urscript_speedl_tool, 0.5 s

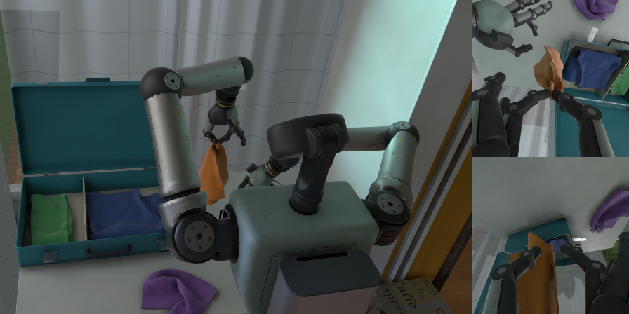R 152 1098 1273, -56 83 4, -8 0 -100, 29, tips 0 -24 145, 23 102 129, 0 23 146, -23 101 131. L 61 901 1303, -3 99 13, -94 2 -34, 0, tips 0 11 143, 23 -78 145, 0 -7 144, -23 -77 145. Base. Camera 1320, 8 59 80, 99 -13 0

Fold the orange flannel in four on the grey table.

speedl(in_tool([-0.066, -0.001, 0.049, -0.02, -0.02, -0.03]), a=5) # right
rq_move(195) # right
set_thumb([0.000, 0.000, 0.000]) # right
set_index([0.000, 0.000, 0.000]) # right
set_middle([0.000, 0.000, 0.000]) # right
set_ring([0.000, 0.000, 0.000]) # right
speedl(in_tool([0.000, 0.001, 0.000, 0.00, 0.00, 0.00]), a=5) # left
rq_move(255) # left
set_thumb([0.000, 0.000, 0.000]) # left
set_index([0.000, 0.000, 0.000]) # left
set_middle([0.000, 0.000, 0.000]) # left
set_ring([0.000, 0.000, 0.000]) # left
set_base([0.000, 0.000, 0.000])
